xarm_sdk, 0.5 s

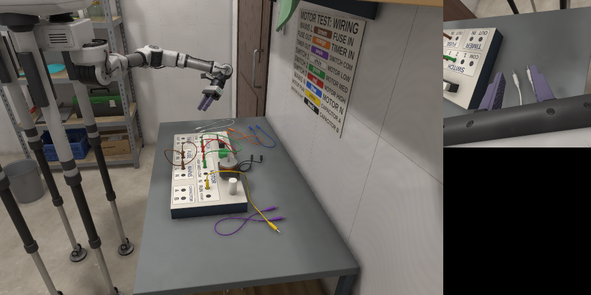R 645 196 109, -59 -49 -65, -45 86 -24, 40. Base. Camera 595 -1120 636, 9 86 -50, 99 -11 -1
arm.set_servo_cartesian([644.9, 195.5, 108.8, -159.6, -46.3, -167.7])
arm.set_gripper_position(311)
base.move(0.0, 0.0, 0.0)

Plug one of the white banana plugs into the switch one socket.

arm.set_servo_cartesian([645.0, 183.6, 70.3, -179.2, -53.6, -149.4])
base.move(0.0, -0.2, 0.0)
